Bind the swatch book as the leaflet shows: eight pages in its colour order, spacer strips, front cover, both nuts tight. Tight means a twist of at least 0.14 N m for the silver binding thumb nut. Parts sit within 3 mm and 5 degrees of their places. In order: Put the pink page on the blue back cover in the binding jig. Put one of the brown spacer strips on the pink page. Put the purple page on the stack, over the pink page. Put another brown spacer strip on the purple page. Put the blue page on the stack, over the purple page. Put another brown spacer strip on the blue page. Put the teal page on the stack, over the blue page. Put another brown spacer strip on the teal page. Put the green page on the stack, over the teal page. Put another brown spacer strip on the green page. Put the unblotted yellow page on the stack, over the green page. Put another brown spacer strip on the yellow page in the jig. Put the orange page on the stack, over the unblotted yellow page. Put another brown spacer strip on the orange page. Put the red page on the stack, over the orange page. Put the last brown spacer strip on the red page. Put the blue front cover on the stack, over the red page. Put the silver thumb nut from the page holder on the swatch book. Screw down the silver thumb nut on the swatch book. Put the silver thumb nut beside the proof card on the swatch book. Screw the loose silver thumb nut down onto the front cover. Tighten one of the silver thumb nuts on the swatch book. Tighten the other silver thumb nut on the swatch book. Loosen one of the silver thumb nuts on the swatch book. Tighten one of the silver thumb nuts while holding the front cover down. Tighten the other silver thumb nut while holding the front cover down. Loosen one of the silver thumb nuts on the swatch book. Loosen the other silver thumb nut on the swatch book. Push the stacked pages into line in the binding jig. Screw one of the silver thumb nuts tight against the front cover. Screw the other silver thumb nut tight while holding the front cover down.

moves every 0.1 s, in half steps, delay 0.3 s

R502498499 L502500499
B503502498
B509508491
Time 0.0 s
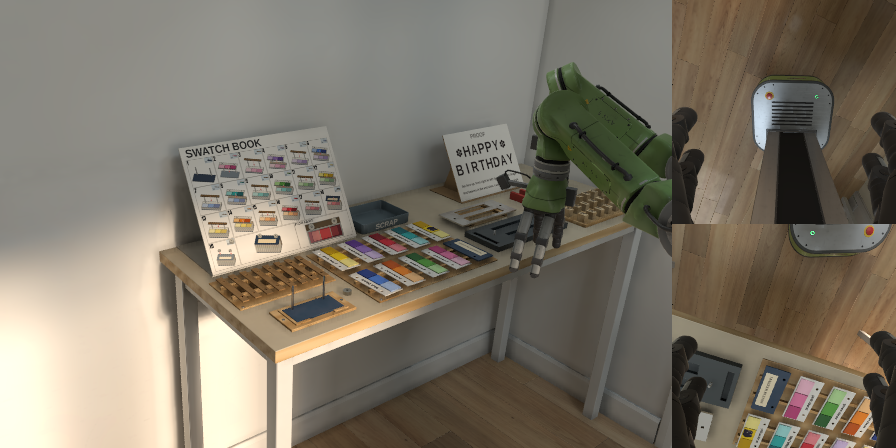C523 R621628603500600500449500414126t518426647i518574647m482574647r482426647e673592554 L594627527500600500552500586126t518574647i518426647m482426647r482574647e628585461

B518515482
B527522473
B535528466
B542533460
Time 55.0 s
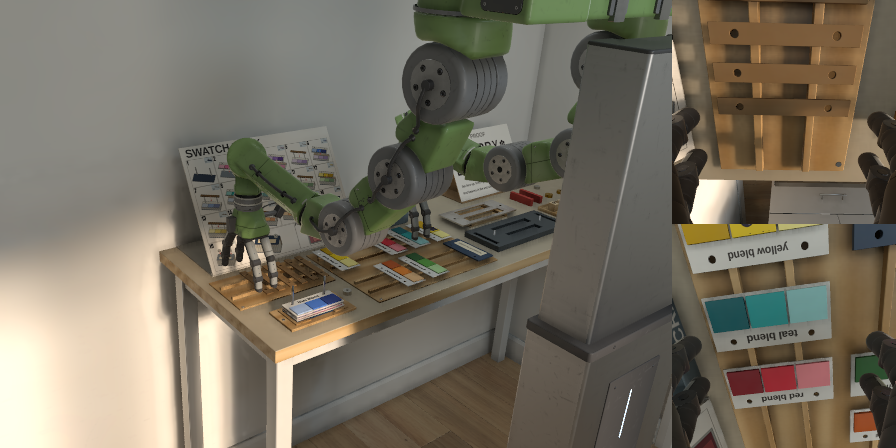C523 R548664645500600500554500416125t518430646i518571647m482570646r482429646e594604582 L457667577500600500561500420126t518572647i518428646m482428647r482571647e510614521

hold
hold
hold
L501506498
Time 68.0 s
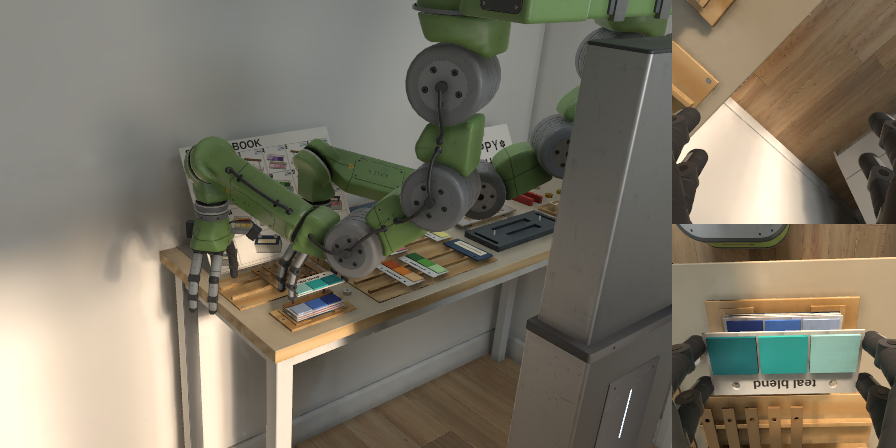C523 R493661555500600500421500439116t518434647i518566647m482566647r482434647e569606550 L445655535500600500487500401126t518572646i518428647m482429647r482571647e512614503

R503516499
R503522499
R503530499
R503528499
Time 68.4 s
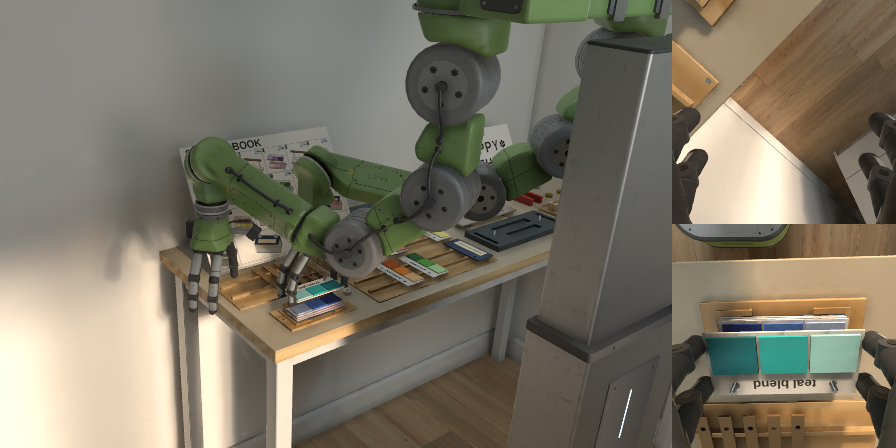C523 R493665555500600500421500439116t518434647i518566647m482566647r482434647e570607550 L445656535500600500487500401126t518572646i518428647m482429647r482571647e512614503

R502516501t500504501i500494501m500494501r500508502
R502508501t500501500i500498500m500498500r500503500
Rt500499500i500501500m500501500r500499500
Rt500499500i500501500m500501500r500498500
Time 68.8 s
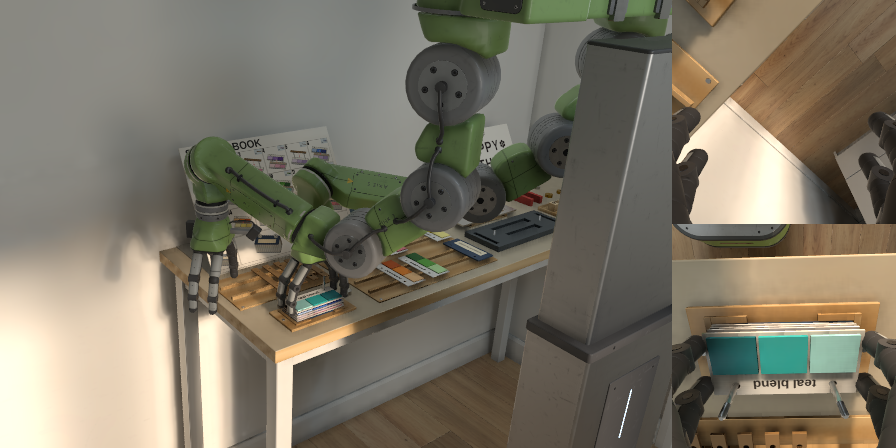C523 R493671555501600500421500439116t518434647i518566647m482566647r482434647e570607550 L445656535500600500487500401126t518572646i518428647m482429647r482571647e512614503

Rt500498500i500502500m500502500
Rt500498500r500498500
Rt500498500
Ri500501500m500501500
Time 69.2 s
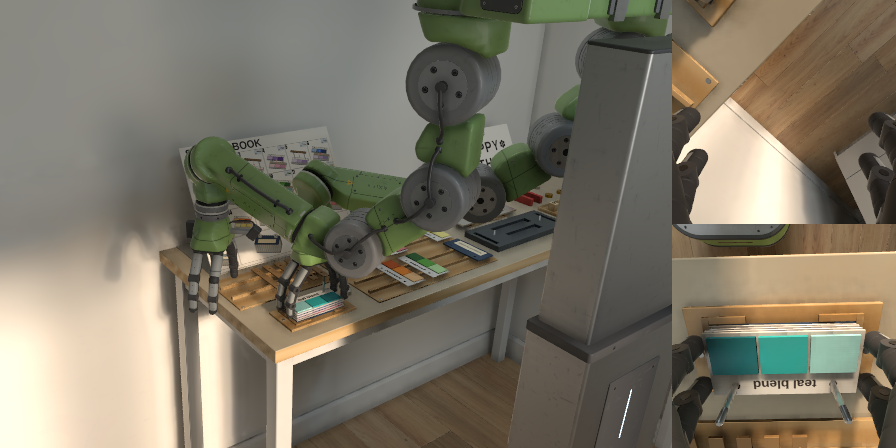C523 R492672556500600500421500439121t518432647i518568647m482568647r482432647e570608550 L445656535500600500487500401126t518572646i518428647m482429647r482571647e512614503

Rt500499500i500501500m500501500r500499500
Ri500501500m500501500
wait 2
R503484499 L508498511500494500500
R503468499 L513498527500486500500
R503448499 L520496547500478500500
R507436504500496500500 L527496567502468501500
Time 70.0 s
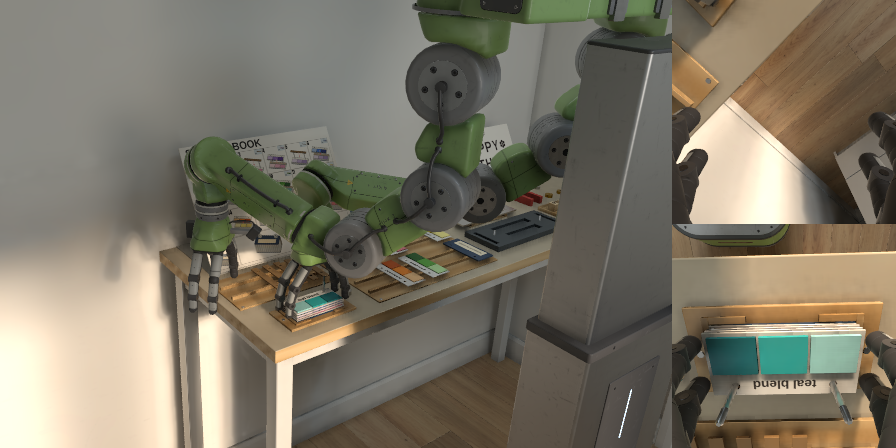C523 R493671556500600500421500439125t518429647i518570647m482570647r482430647e570608550 L445656535500600500488500401126t518572646i518428647m482429647r482571647e512614503

R529440522500482500500 L534498584501460503500
R554454543500466500500 L539498596500454500500
R571476557501454498500 L540498602500452500500
R578492563501446498500e557508517 L542496603502450501500
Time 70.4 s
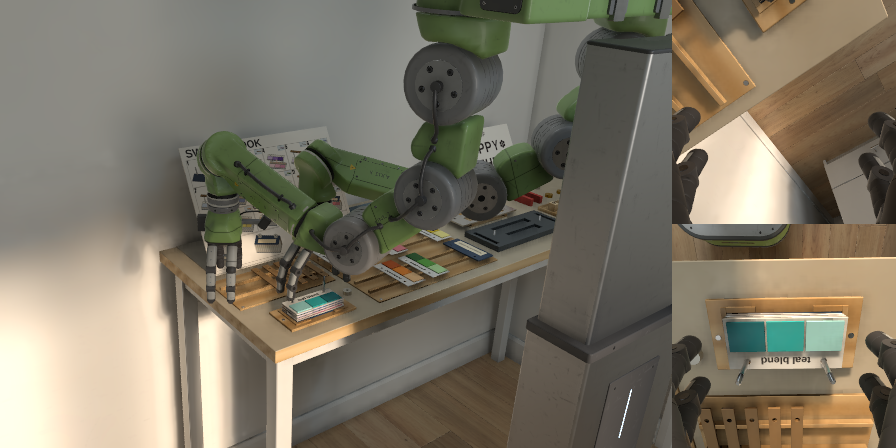C523 R493660556499600500422500437125t518430647i518570647m482570647r482430647e570606550 L450656547500600500508500400126t518572646i518428647m482429647r482571647e512615506

R579500564499444497500e559506516 L540498602502450501500
R579502564501446498500e558504515 L537504595502454501500
R580506566501446498500 L526530564503468499500
R580508566502446496500 L513552530503484499500
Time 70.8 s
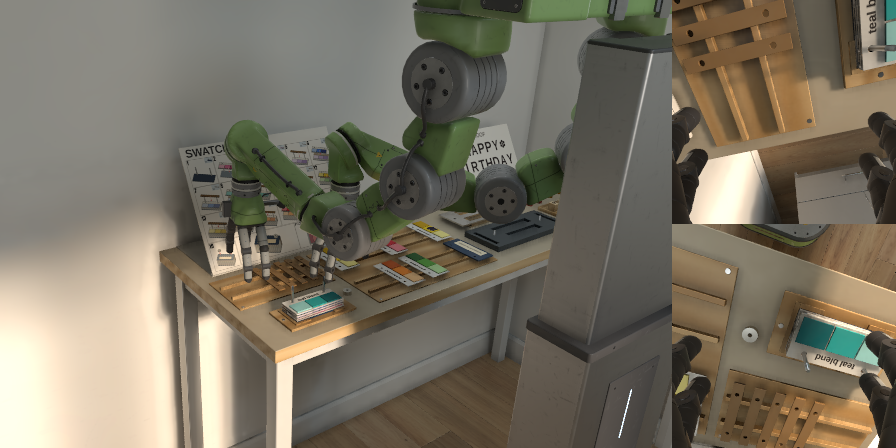C523 R508655569499600500449499414125t518430647i518570647m482570647r482430647e581609554 L458655569500600499543499410126t518572646i518428647m482429647r482571647e512614516

R579512564502446496500 L507550508
R579516564501444498500 L503534499
R579518564501444498500 L501516498
R579520564501446498500 L501504498
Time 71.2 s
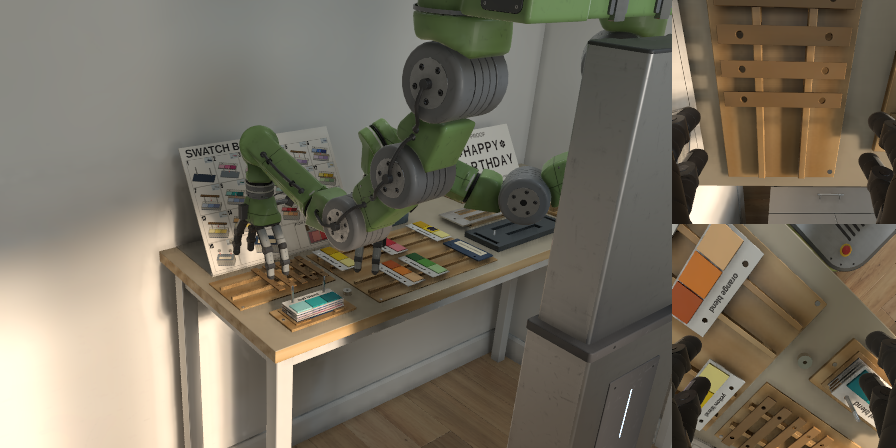C523 R525657583499600500487500401125t518430647i518570647m482570647r482430647e595610556 L463663581501600499561499421126t518572646i518428647m482429647r482571647e512613524

R580520566501446498500
R578520563503448499500
R568518555503454499500
R556518544501462498500
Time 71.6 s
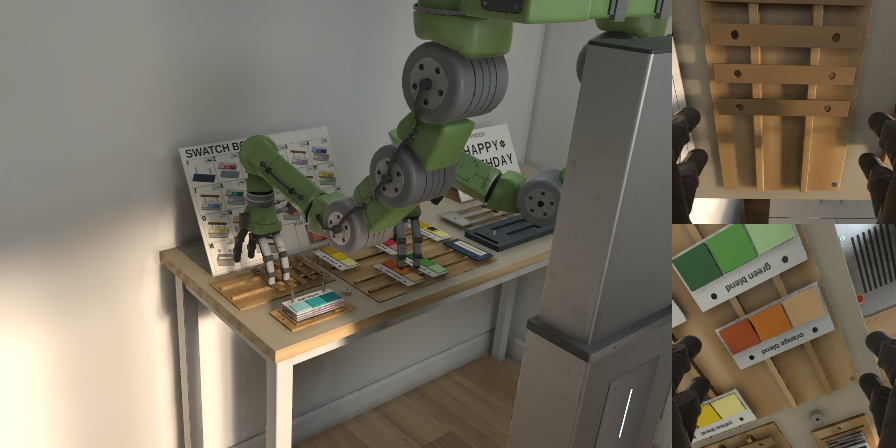C523 R542661597500600499529499404125t518430647i518570647m482570647r482430647e605611557 L463667581500600500561499420126t518572646i518428647m482429647r482571647e512614523

R538520530501474498500
R521522516503486499500
R511514506503494499500
hold
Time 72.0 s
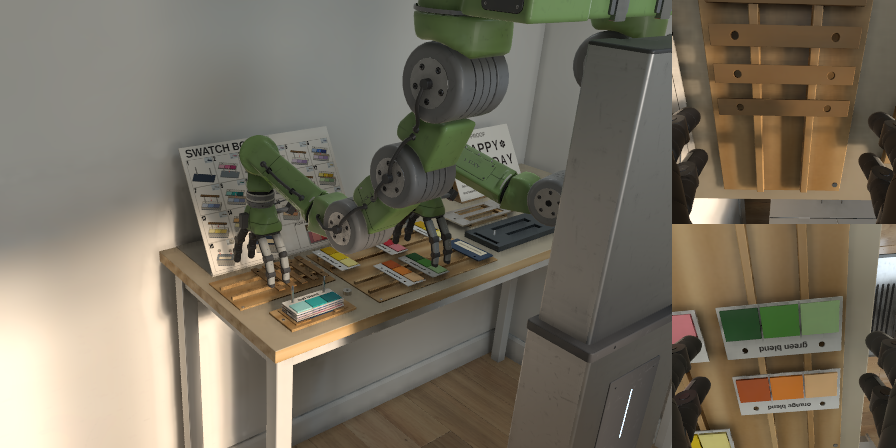C523 R555665608500600499557500418125t518430647i518570647m482570647r482430647e611611556 L463667581500600500560500420126t518572646i518428647m482429647r482571647e512614523

R501500498500500500500
hold
L501500498
R503498499 L501508498
L501516498
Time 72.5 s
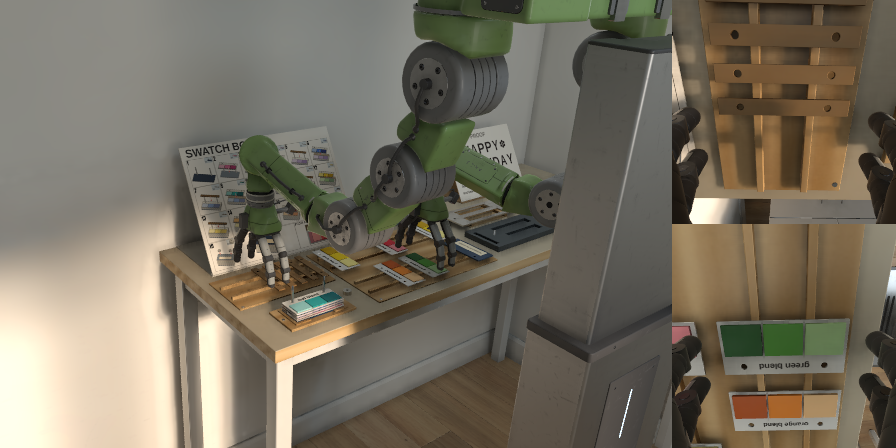C523 R556667609500600500561500421125t518430647i518570647m482570647r482430647e612612556 L463667581500600500560500420126t518572646i518428647m482429647r482571647e512614523

L503522499
L503526499
L501524498
L501518498502498501500
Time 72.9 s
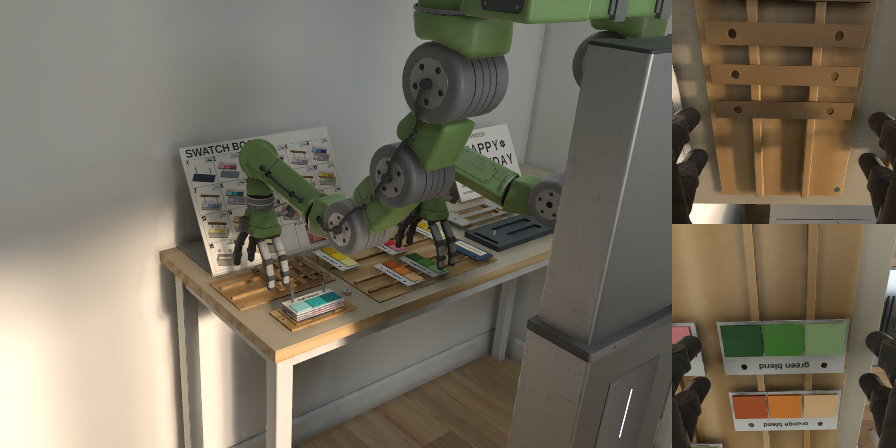C523 R557667610500600500561500421125t518430647i518570647m482570647r482430647e612612556 L463669581500600500560500420126t518572646i518428647m482429647r482571647e512615523

hold
L503502499
hold
Lt500496500i500503500m500502500r500497500
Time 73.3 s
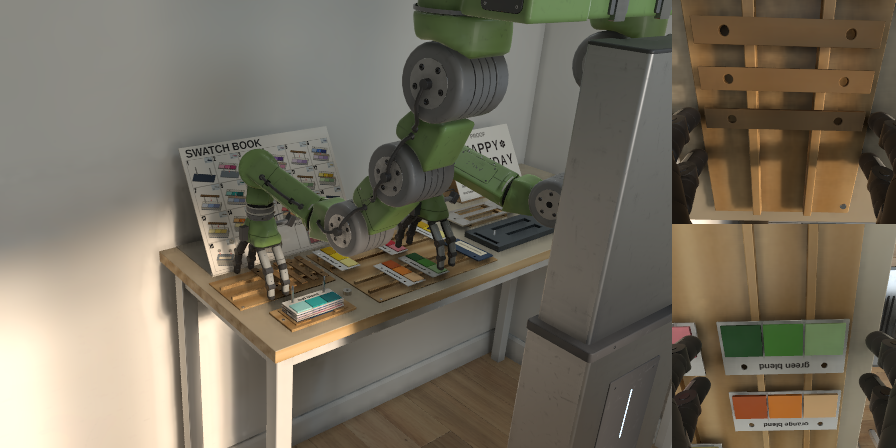C523 R557667610500600500561500421125t518430647i518570647m482570647r482430647e612612556 L463674582500600500561500421126t518572646i518428647m482429647r482571647e513615523

L501498498t500494500i500505500m500504500r500495500
Lm500504500r500495500
Lt500497500i500504500m500504500r500496500
Lt500501500i500501500m500501500r500499500
Lt500497502i500507502m500506502r500494502
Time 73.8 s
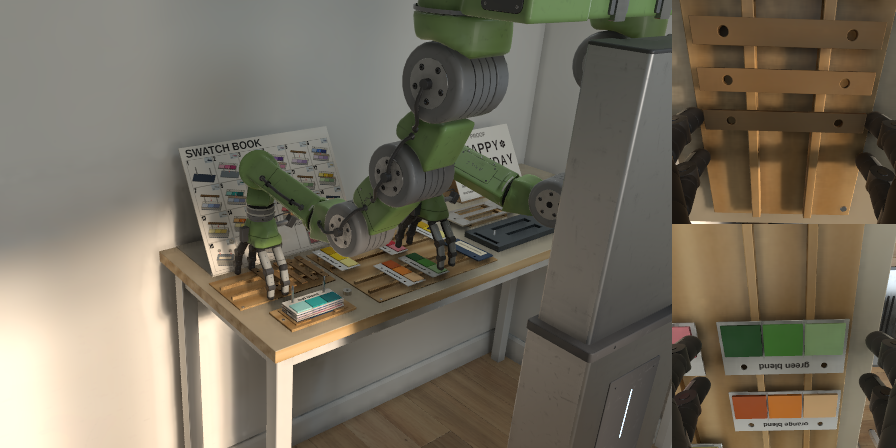C523 R557667610500600500561500421125t518430647i518570647m482570647r482430647e612612556 L463674582500600500561500421119t518567647i518432647m482432647r482567647e513615522

Lt500495502i500509503m500508502r500492502
Lt500493502i500510502m500509502r500491502
Lt500493501m500505501
Li500509501m500502500r500497500
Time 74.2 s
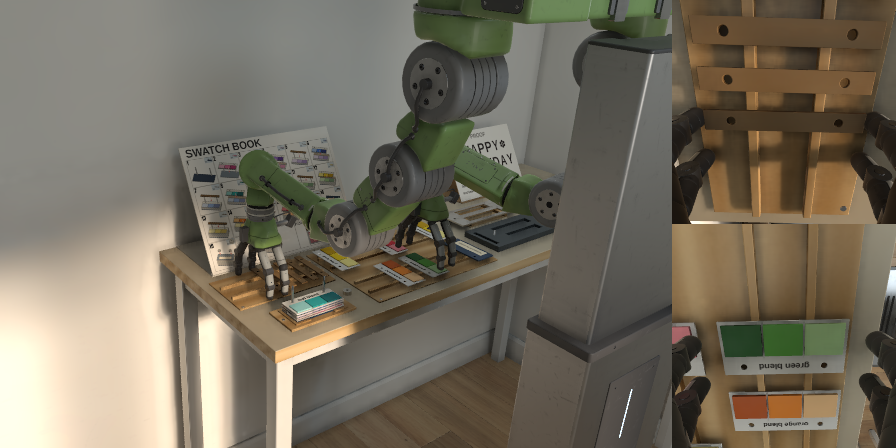C523 R557667610500600500561500421125t518430647i518570647m482570647r482430647e612612556 L463674582500600500561500421117t518567647i518434647m482436648r482563648e513615522

Lt500493501i500510502
L501498498r500499500
L501488498
L501474498t500495501i500508502m500501500r500499500
L501454498t500497501i500507502m500499500r500501500
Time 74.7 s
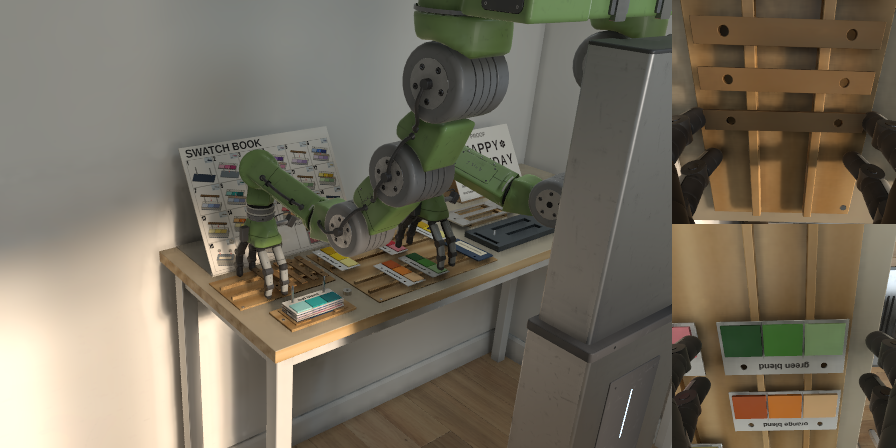C523 R557667610500600500561500421125t518430647i518570647m482570647r482430647e612612556 L463674582500600500561500421116t518566647i518434647m482441648r482558648e513615522

L504438497500502500500i500505501m500498499r500502499
L506426497500510500500t500498500i500504501m500496499r500504499
L512428491498520499500t500498500i500503500
L519452485498534499500m500497499r500503499
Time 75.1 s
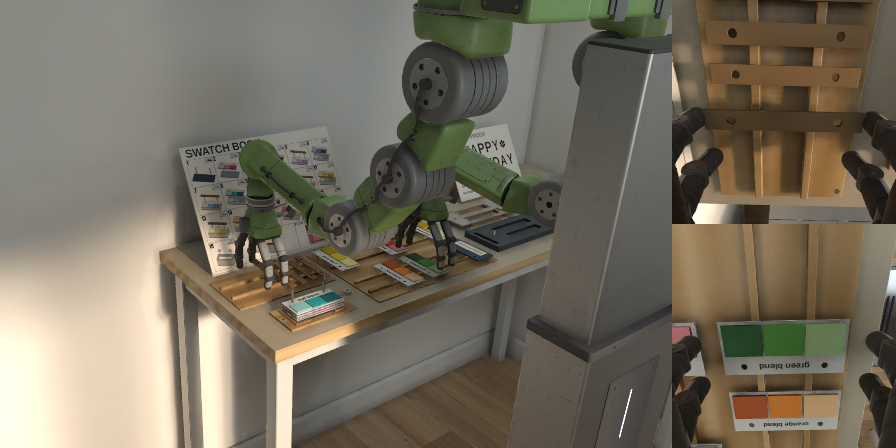C523 R557667610500600500561500421125t518430647i518570647m482570647r482430647e612612556 L463667581500600501561501421117t518567647i518434647m482441648r482558648e513615522

L526484482498546499500t500499501i500502501m500497500r500503500
L529498480498550499500i500502501
L530500478498552499500m500498500r500502500
L530498478500552500500t500495501i500507502m500505501r500495501
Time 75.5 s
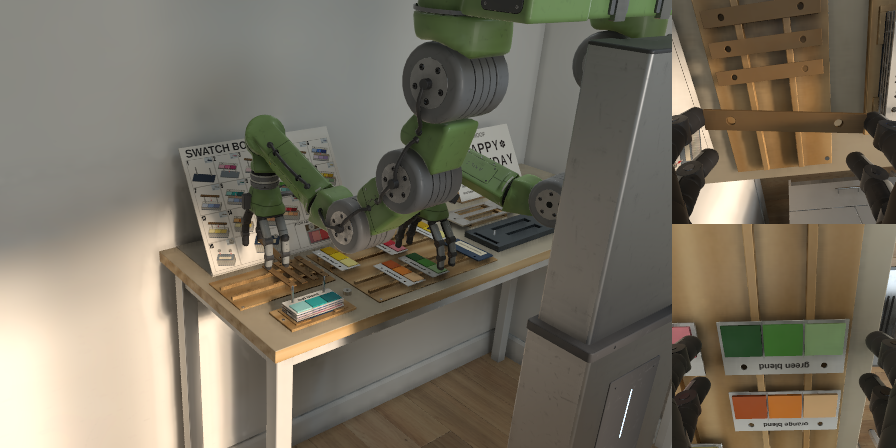C523 R557667610500600500561500421125t518430647i518570647m482570647r482430647e612612556 L466655579500600501544501410117t518567646i518434646m482437647r482561647e513614522

L528498479500550500500t500493501i500510502m500508501r500492501
L528500479498550499500t500493501
L529500480498552499500t500492501i500511502m500506501r500494501
L530500478500552500500
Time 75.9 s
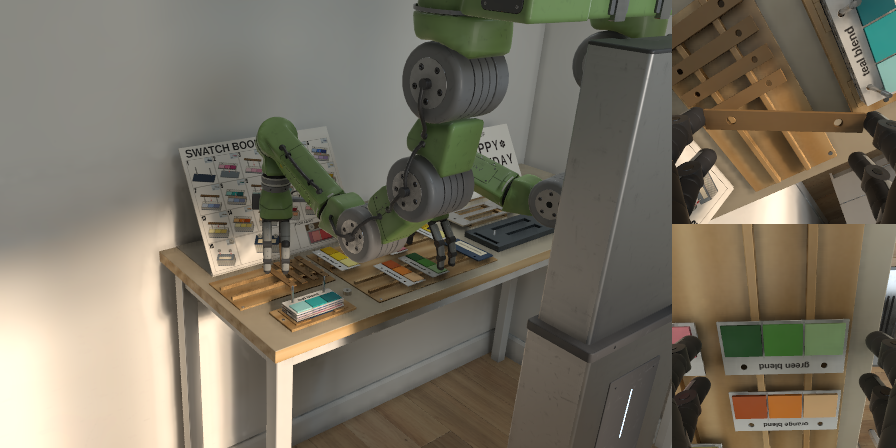C523 R557667610500600500561500421125t518430647i518570647m482570647r482430647e612612556 L472655575500600501507501400117t518567647i518434647m482437648r482561648e518616518

L529498477500550500500t500493501i500510501m500501500r500499500
L528498479500550500500t500495501i500508501m500498499r500502499
L529500480498550499500t500496501i500506501m500496499r500504499
L529500480498550499500t500497501i500505501m500495499r500505499
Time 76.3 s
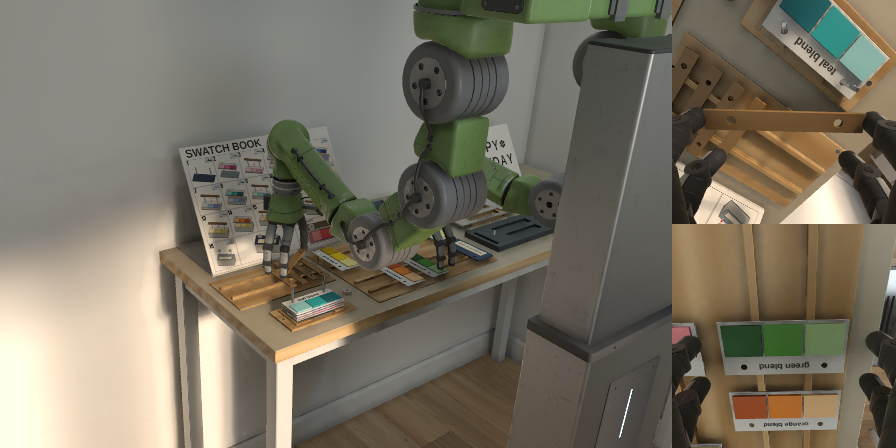C523 R557667610500600500561500421125t518430647i518570647m482570647r482430647e612612556 L478655570500600501468500405116t518566647i518434647m482444649r482554649e523617513

L528500479500548500500i500504501m500495499r500505499
L524506481500542500500t500498500
L519512485500534500500i500503501m500497500r500503500
L511518492500520500500m500498500
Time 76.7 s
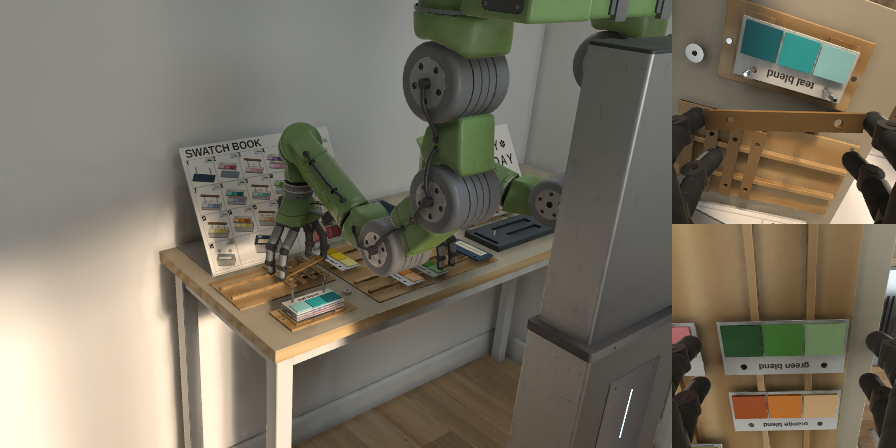C523 R557667610500600500561500421125t518430647i518570647m482570647r482430647e612612556 L484655566500600500435500424117t518567647i518434646m482441648r482558648e527617508

L505522496m500498500r500502500
L501516498
L501506498500500500500t500496501i500506501m500502500r500498500
L501498498t500494502i500508502m500505501r500495501
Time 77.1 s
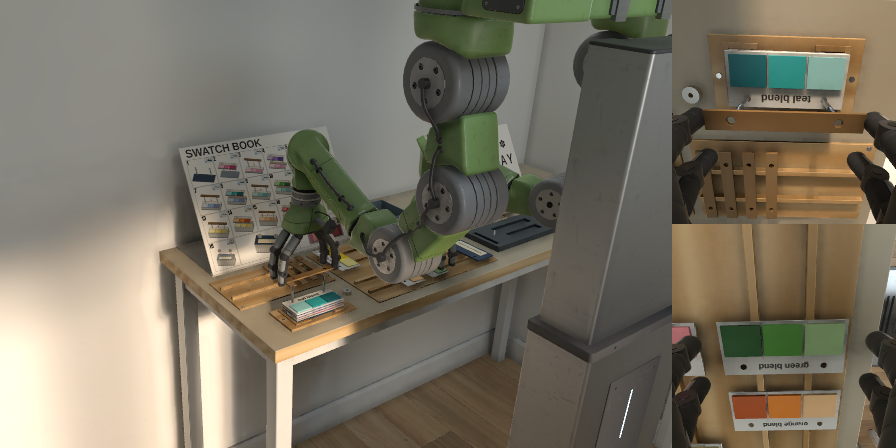C523 R557667609500600500561500421125t518430647i518570647m482570647r482430647e612612556 L487659563500600500421500439117t518567646i518434646m482437647r482562647e531618503

Li500510502m500506501r500494501
Li500509502r500496501
Lt500495501i500508502m500502500
L501500498r500501500
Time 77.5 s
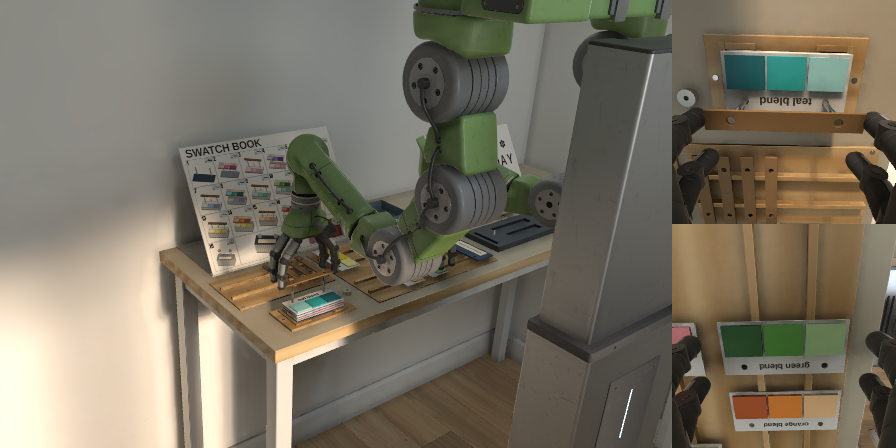C523 R557667610500600500561500421125t518430647i518570647m482570647r482430647e612612556 L487660563500600500421500439116t518566647i518434646m482439648r482559648e531619503

Lt500496501i500506502m500498500
Lt500497500i500505501m500497499r500503499
Lm500496499r500503499
Lt500498500i500504500m500496499r500504499
Li500503501
L501502498t500498501m500497500
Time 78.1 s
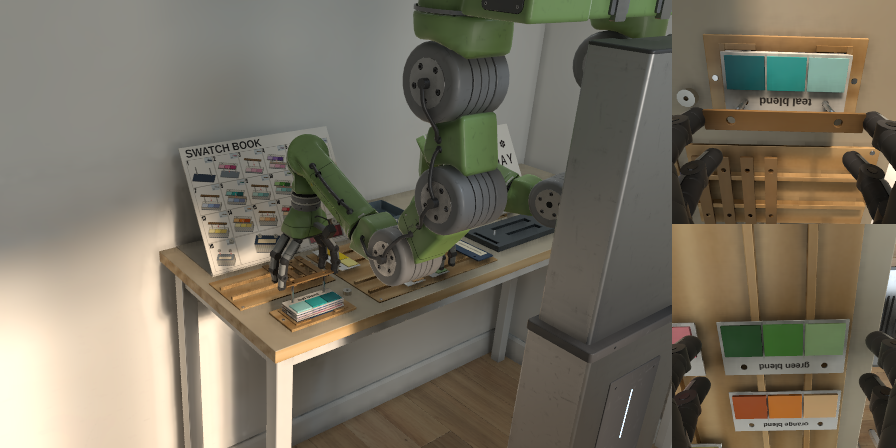C523 R557667610500600500561500421125t518430647i518570647m482570647r482430647e612612556 L487660563500600500421500439117t518567646i518434647m482440648r482558648e531619503

L502510496i500503501r500502500
L502514496
L501516498t500496501i500506501m500503500r500498500
R501504498 L500514500t500493501i500510502m500508501r500493501
R501512498 L501514498t500492501i500511502m500508501r500492501
